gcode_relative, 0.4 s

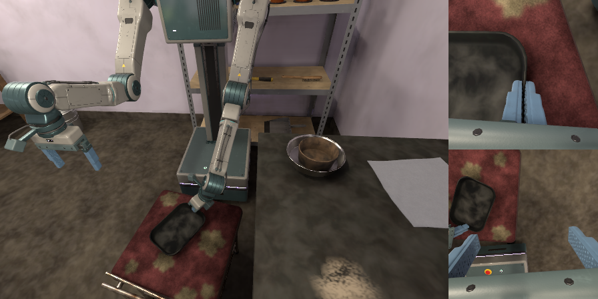R 724 -240 823, 0 0 -100, 0 -100 0, 110. L 597 19 447, -4 -47 -88, -84 49 -22, 3. Camera 1094 258 1239, -74 -14 -66, -14 99 -6

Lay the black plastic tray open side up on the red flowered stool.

T1 G91 G1 X-0.6 Y-0.4 Z0.3
T2 G91 G1 X0.0 Y0.0 Z0.0 A0.2 B0.2 C0.0 S28.2
